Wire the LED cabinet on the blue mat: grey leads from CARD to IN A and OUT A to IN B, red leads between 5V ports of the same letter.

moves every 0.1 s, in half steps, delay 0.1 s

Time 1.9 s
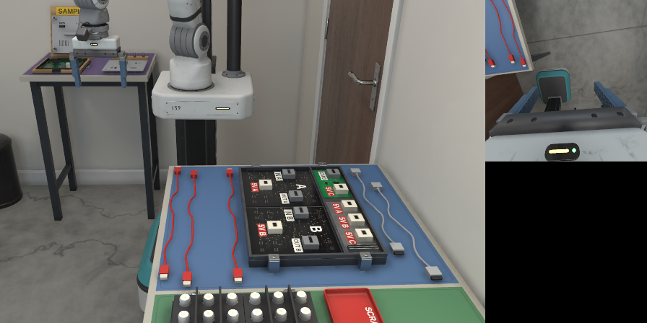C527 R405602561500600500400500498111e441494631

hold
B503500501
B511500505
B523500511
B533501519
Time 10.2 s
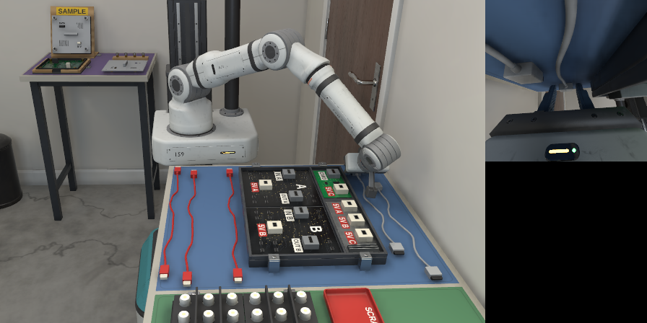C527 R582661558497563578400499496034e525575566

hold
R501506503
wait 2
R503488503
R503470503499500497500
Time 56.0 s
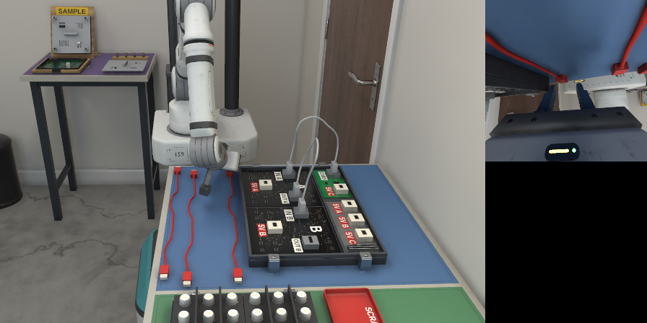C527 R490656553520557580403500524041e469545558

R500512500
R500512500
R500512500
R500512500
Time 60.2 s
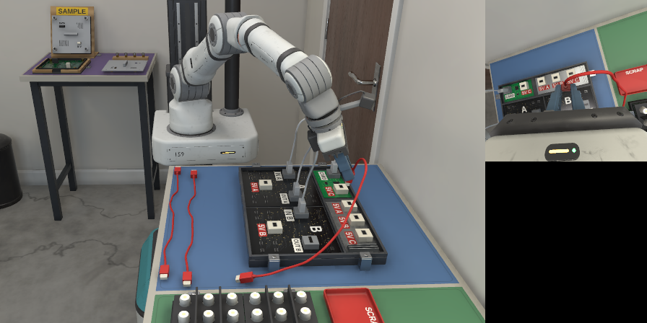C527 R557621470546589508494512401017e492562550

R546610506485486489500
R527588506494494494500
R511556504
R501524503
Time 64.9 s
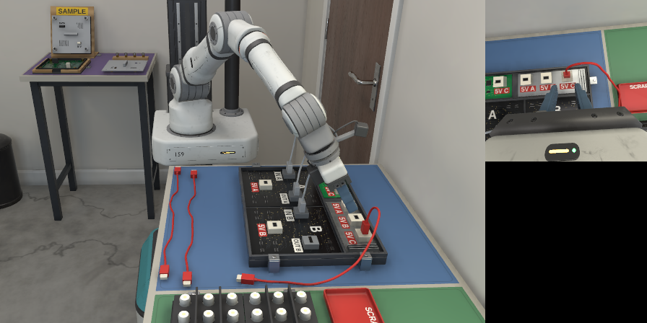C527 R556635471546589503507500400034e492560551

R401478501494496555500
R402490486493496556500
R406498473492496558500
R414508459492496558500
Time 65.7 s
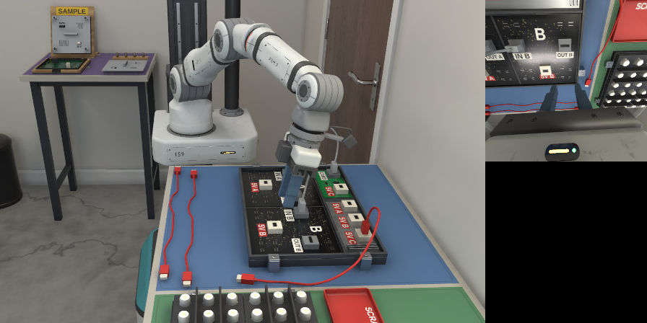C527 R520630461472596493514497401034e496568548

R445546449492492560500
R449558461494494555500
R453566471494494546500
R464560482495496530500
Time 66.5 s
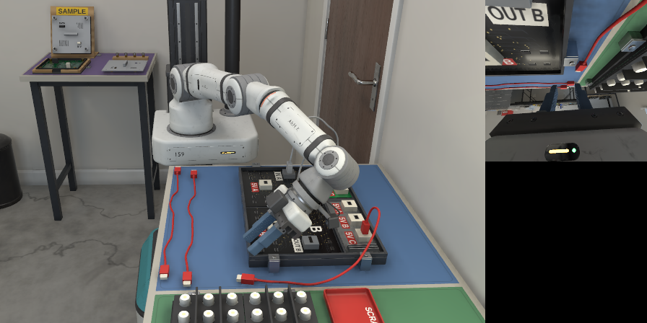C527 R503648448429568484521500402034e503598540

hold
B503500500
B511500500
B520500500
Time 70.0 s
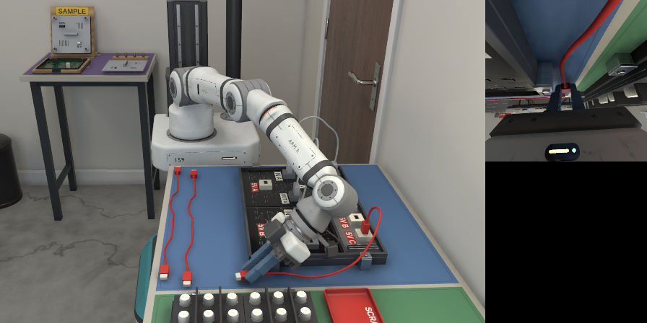C527 R503658439429569485522501402017e503598529

R542400540502502473500
R550404549502502459500
R557410553503502451500
R559414558502502446500
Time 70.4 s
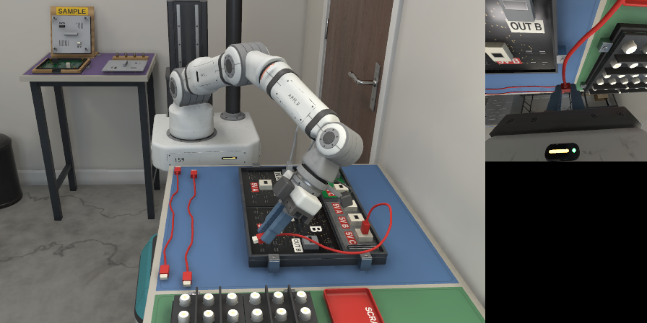C527 R512639447445583486520497402017e502577536

R563420561504502447500
R566422564504502447500
R571426568505500449500
R574432573505500449500
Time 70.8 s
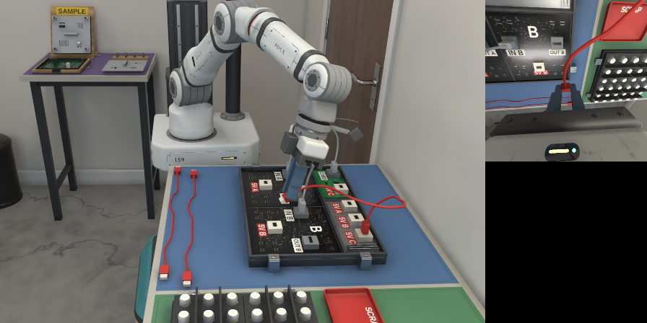C527 R525622460479597488517491402017e496555547

R576440578507500450500
R577448583507500452500
R579462590508500454500
R579476596509500457500
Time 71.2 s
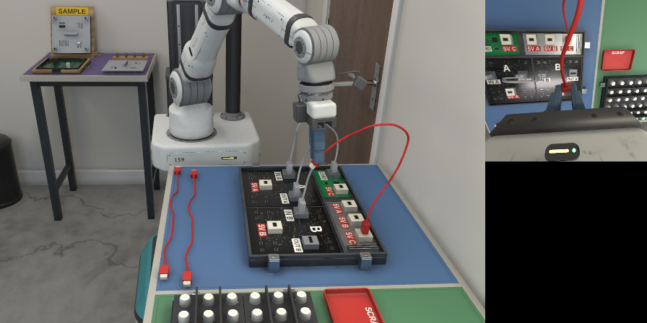C527 R541611476512599492514490401017e490540560

R573494600509500459500
R568510603508500461500
R559528606509502463500
R551542604511502466500
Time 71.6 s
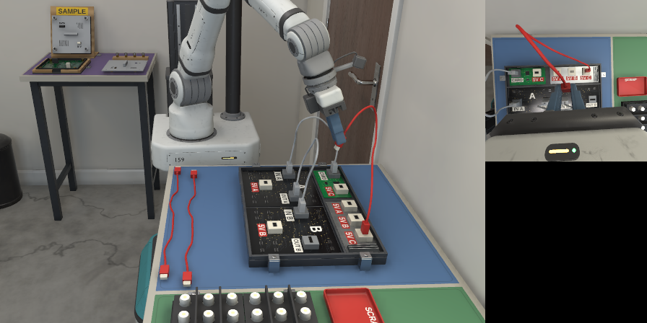C527 R555610497539592497510492401017e486530573

R540558594510500468500
R531568581511500472500
R522578563510502474500
R514586550509502478500
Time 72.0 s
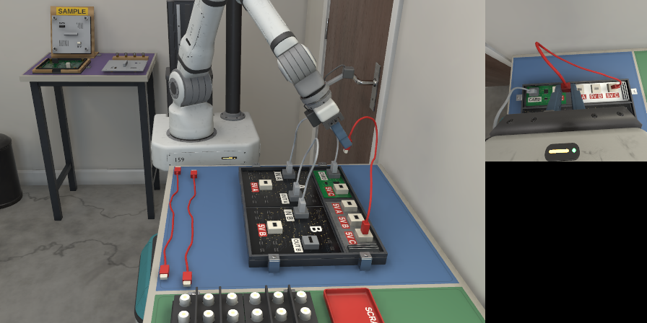C527 R563622515558581502508497400017e484527580

R506594535505502483500
R502594521504502489500
R498578512
R498554506
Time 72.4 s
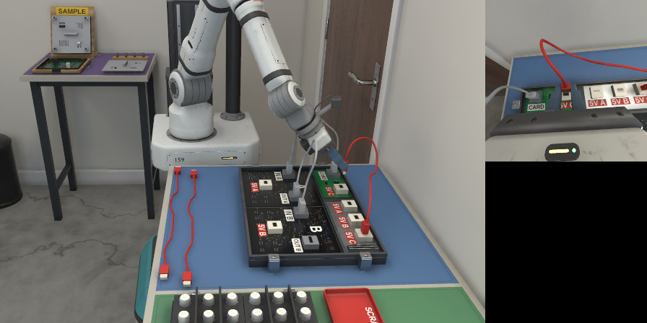C527 R564641522567574504506500400017e487530575

R499526502
hold
hold
hold
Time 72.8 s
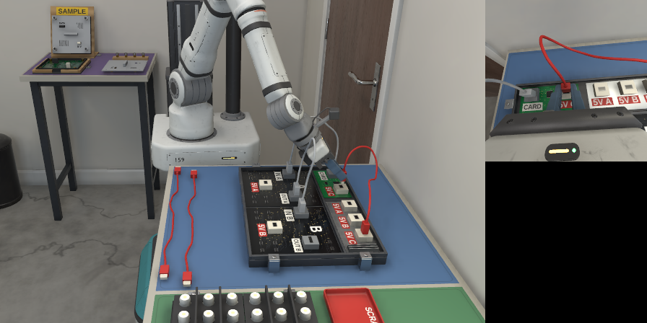C527 R564646522567574504506500400017e490533571

R500500500
R499504502
R499510504501498503500
R499512504
R500512500
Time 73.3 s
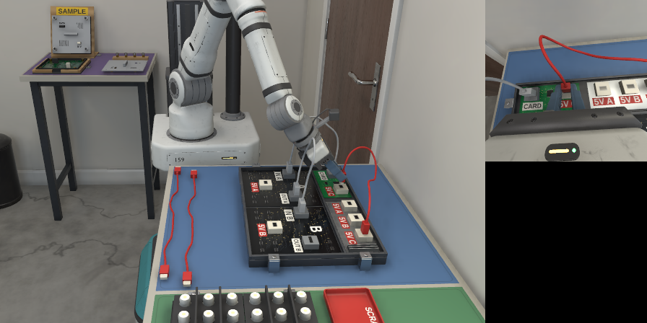C527 R564647522566575505507501400017e490533571

R498512499
R498512499
R498512499
R497512501
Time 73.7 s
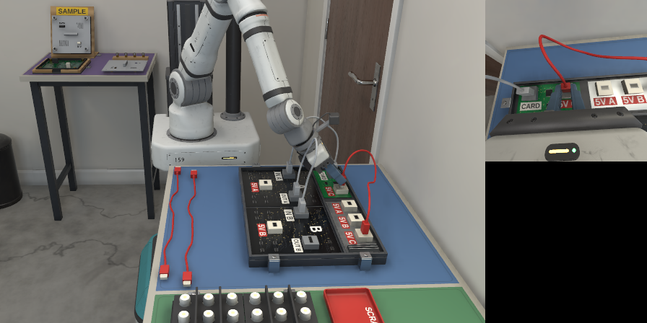C527 R564649522566575505507501400017e491534570

R497516501
R497518501
R498522499
R498522499
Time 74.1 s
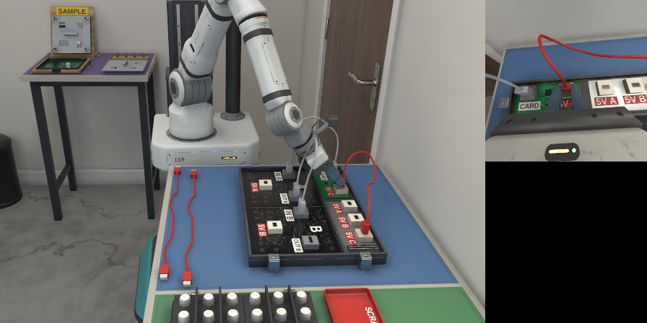C527 R564651522567574505507500400017e492535569

R498524499
R498528499
R500534500
R500538500
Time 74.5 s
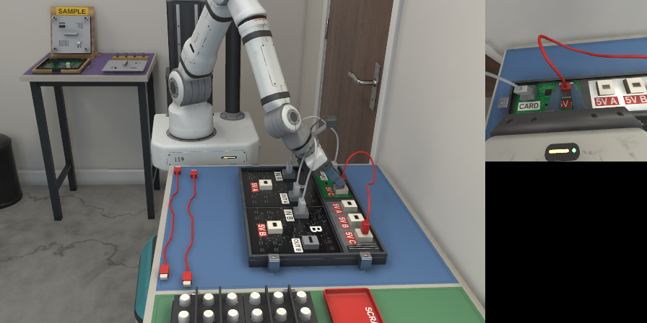C527 R564651522569573505507500400017e492536568

R503502497500500500500
R503502497501500503500
hold
hold
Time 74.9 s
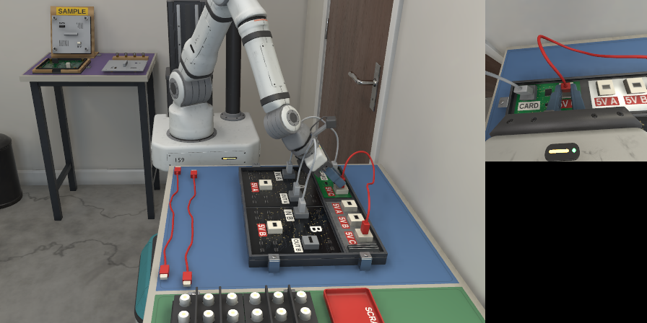C527 R564651522569573506508501400017e491536568

hold
hold
R503498499
R503494499
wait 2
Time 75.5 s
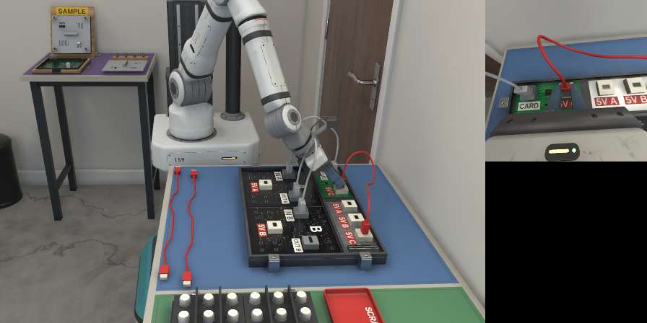C527 R564651522568573506508501400017e491535568

R501496498499500497518
hold
R490484497
R477470501
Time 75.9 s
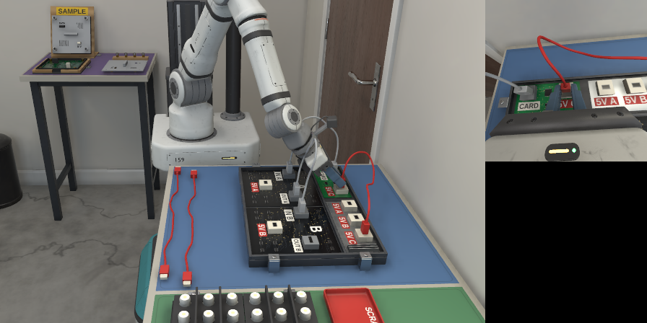C527 R564650522568573506508501400024e491535568

R453444515
R435424526504504501500
R424422529511510505500
R418436523520518510500
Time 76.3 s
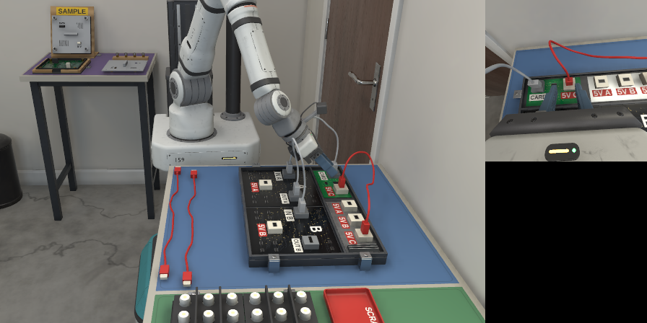C527 R556640525568573506507501400035e483529576

R406456513531524516500
R391470506536526520500
R386482504538526525500
R387490507539526529500
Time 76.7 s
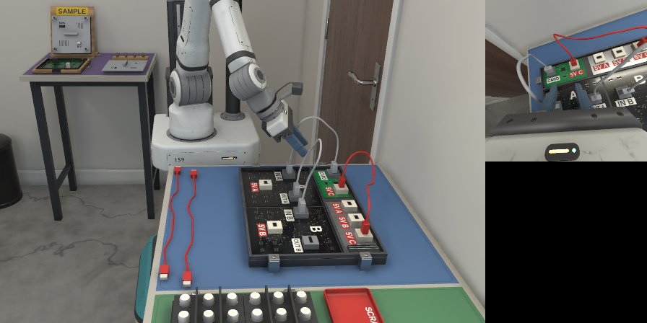C527 R537630528563577509491519402035e472522586

R390498510540526533500
R395502513541526536500
R401506515541526538500
R407508517540524540500
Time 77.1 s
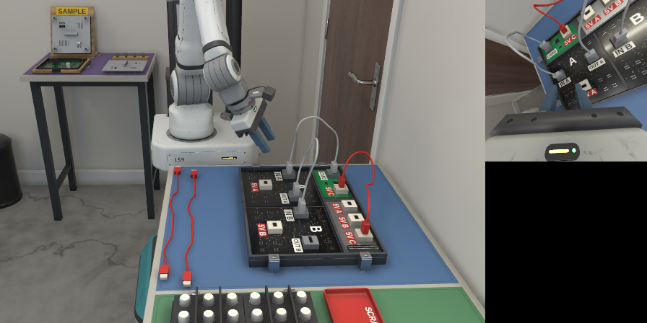C527 R515628530548585521467540415035e467521588

R412510519539524542500
R416510520541524544500
R423514520538524545500
R425516520538524547500
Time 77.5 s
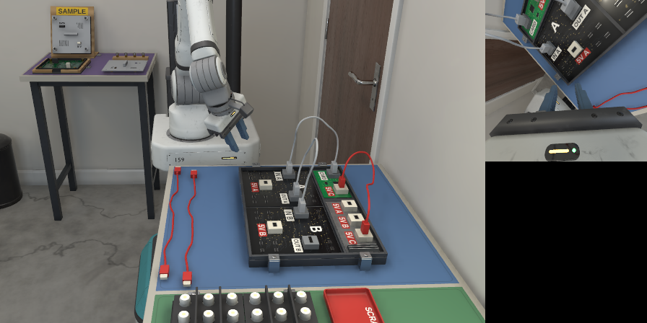C527 R497630534529588538441548435035e465522584

R428518522538524547500
R432520523535524549500
R437526522533524548500
R441530521533524548500
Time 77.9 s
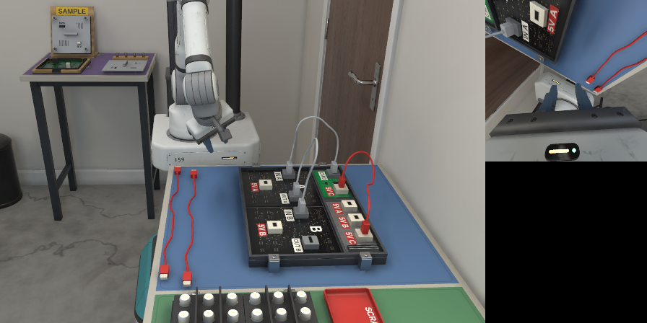C527 R482633538510581557417539459035e465526575

R447536521534526546500
R455544524532526546500
R463558526529522542500
R471568527524518537500
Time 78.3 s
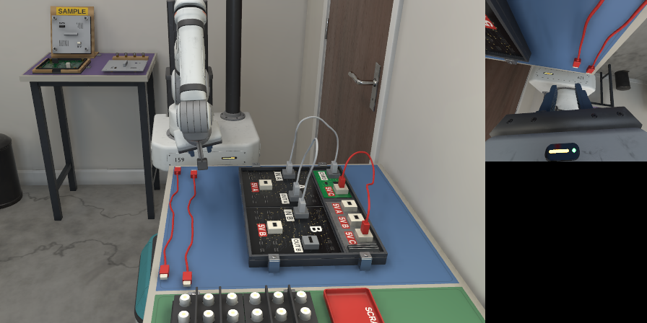C527 R471641543497567574403516482035e465533562

R481562521514512523500
R491548516
R497526510
hold
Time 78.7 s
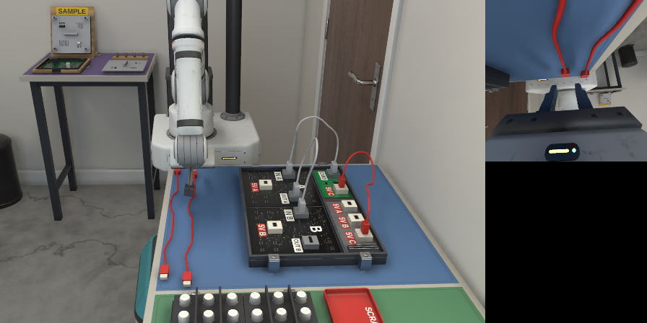C527 R467653547493557582400500492035e466542551

hold
hold
R499508502
R498518506500502500500
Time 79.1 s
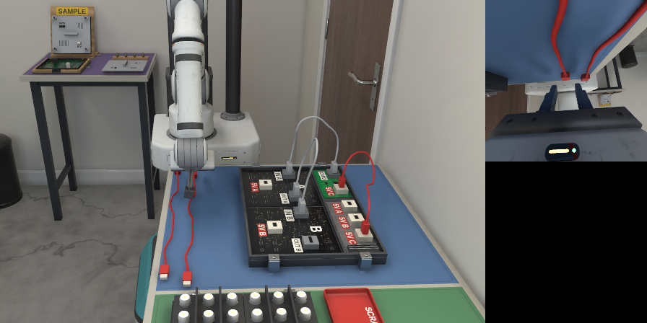C527 R467654548493557582400500492035e466542550

R499526510
R499526510
R499522510
R500514506
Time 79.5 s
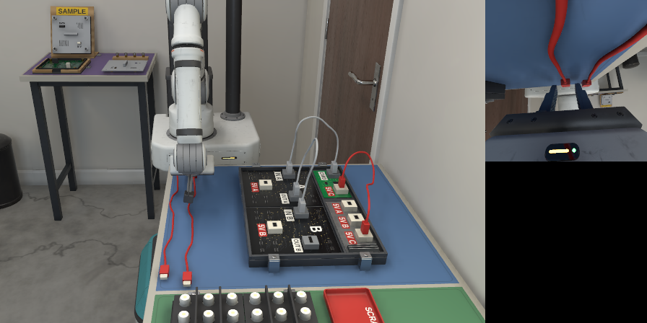C527 R466658549494557582400500493035e466544548

R499506504
hold
R500502500500500500465
hold
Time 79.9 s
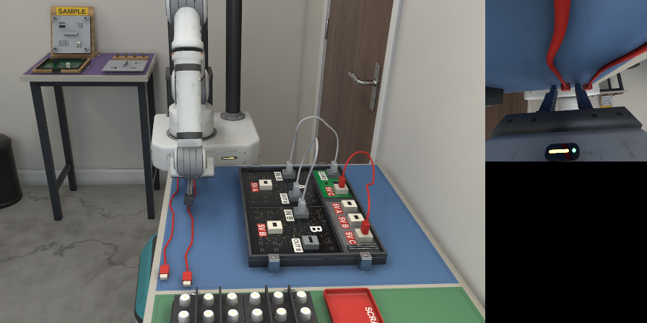C527 R466660550494557582400500493035e466545547

hold
hold
hold
hold
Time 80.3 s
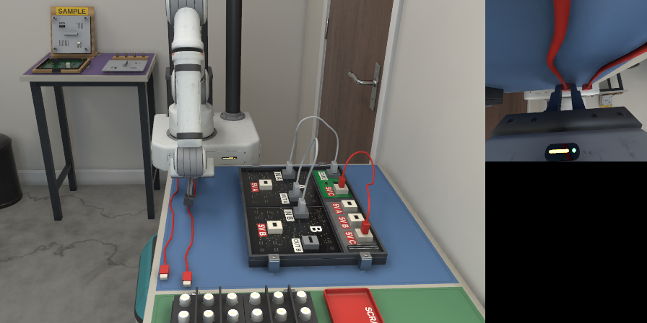C527 R466660550494557582400500493017e466545547

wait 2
R502490501
R507474498498500499500
R521442488497500497500
R535416475494496494500
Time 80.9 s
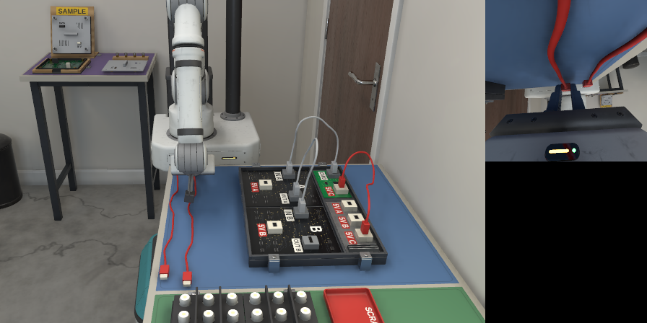C527 R467657550494558581400500493017e466544549

R552402462486488483500
R562402454479482474500
R569408448472476468500
R570414442470474468500
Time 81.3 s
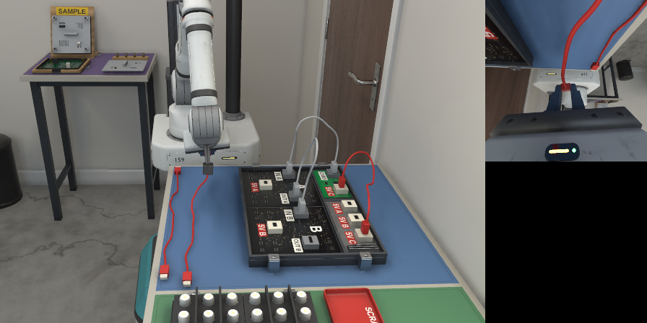C527 R478638541495568573402511483017e468534562

R572422437470472468500
R573426433470470468500
R574432429470468468500
R576438425472466468500
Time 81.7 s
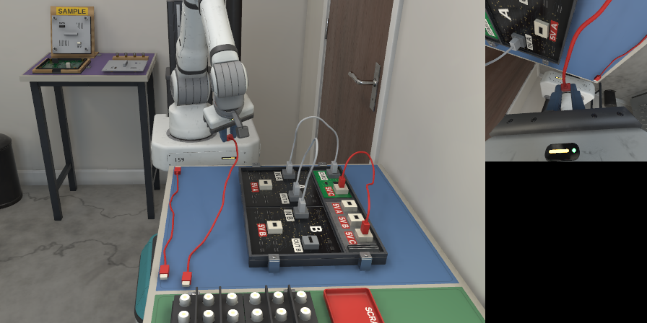C527 R493622528498583556413526459017e471528572

R576446419472466468500
R575454412474466469500
R574462410473468471500
R577470407473468471500
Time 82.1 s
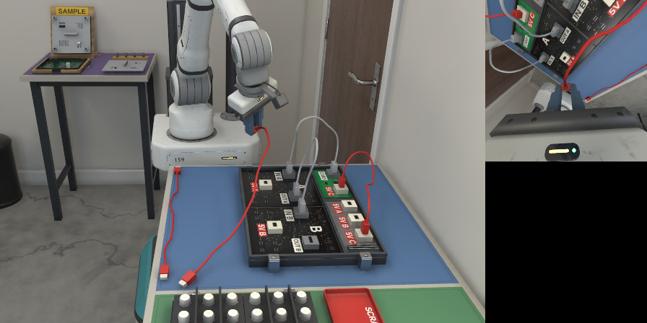C527 R508611511505591540433533434017e475528572

R580478404474466469500
R580486404474466469500
R584498407476468469500
R589506417476470469500
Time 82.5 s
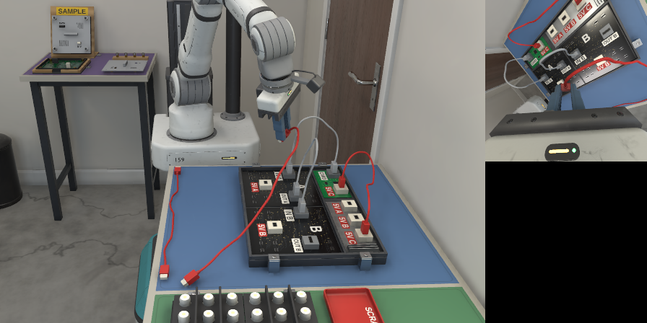C527 R524606491517595526458531415017e480535563

R591518436477474472500
R588528458479478474500
R586540493481478475500
R585548522481478475500
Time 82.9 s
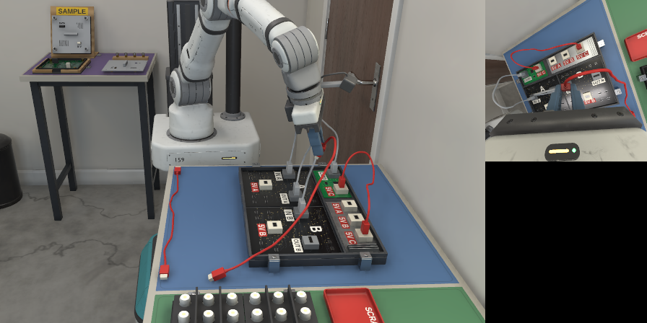C527 R543610480531594516480523405017e486543555

R581560550479478473500
R572568566477480472500
R557578572477482474500
R546584569478484476500
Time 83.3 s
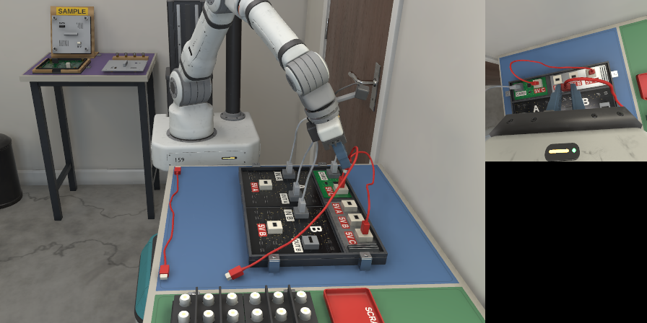C527 R559622490546588509498510401017e489539561

R533592556484488483500
R520592542490494491500
R509576524
R503552511499498497500
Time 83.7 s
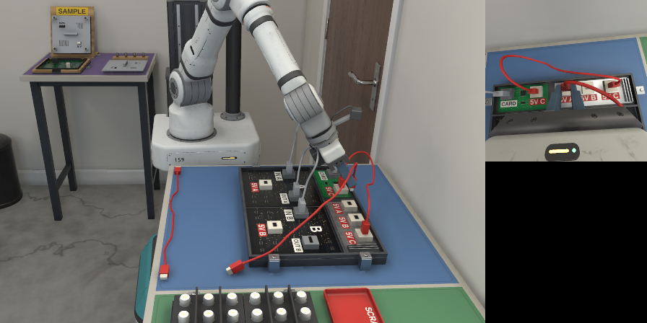C527 R565641501555584503506500400017e492538564

R499526502
R498508499500500500500
hold
hold
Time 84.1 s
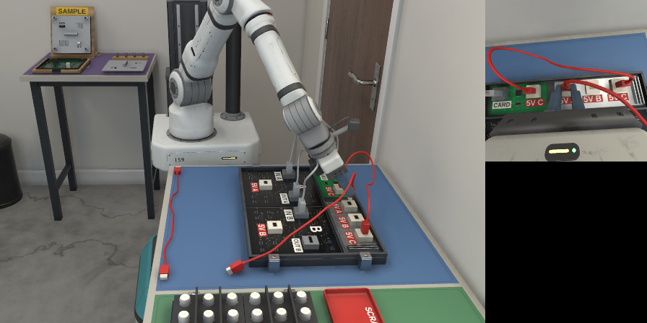C527 R565646501555584504507500400017e493540562

hold
R500500500
R500504500
R501510498501500503500
R501512498
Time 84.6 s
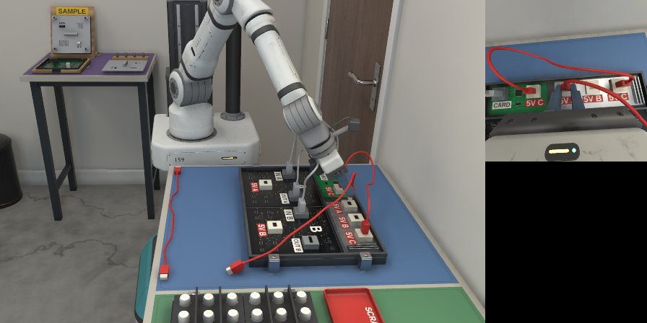C527 R565646501555584504507500400017e493540562

R500512500
R499512502
R500512500
R500512500
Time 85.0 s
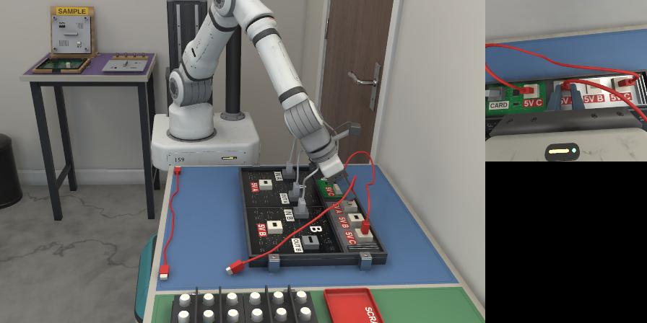C527 R565649501554584504507501400017e494541561

R498512499
R498516499
R498518499
R498522499
